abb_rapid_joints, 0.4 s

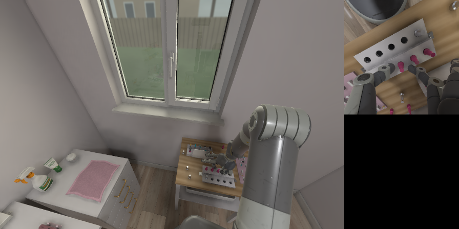R joints -3 37 -6 120 17 27 -100, 525 12 61, 4 10 -99, 34 93 10, 33, tips 0 -29 176, 30 122 159, 0 27 178, -30 122 159. Torso joints 768. Base. Camera 22 187 890, 74 28 -62, 35 -94 0
MoveAbsJ [-3.4,36.5,-6.0,120.3,17.4,26.6,-100.2], vmax, fine, tool0;
g_MoveTo 32.7;
Set_thumb [0.0,-29.4,175.9];
Set_index [30.3,121.9,159.4];
Set_middle [0.0,26.6,178.3];
Set_ring [-30.3,121.6,159.2];
Set_torso [768.2];
Set_base [0.0,0.0,0.0];

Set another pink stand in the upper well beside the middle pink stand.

MoveAbsJ [-6.6,31.5,-10.1,117.7,11.7,36.4,-100.1], vmax, fine, tool0;
g_MoveTo 31.8;
Set_thumb [0.0,-28.4,175.9];
Set_index [30.3,124.7,156.6];
Set_middle [0.0,26.5,178.4];
Set_ring [-30.3,124.2,157.3];
Set_base [0.1,0.0,0.0];
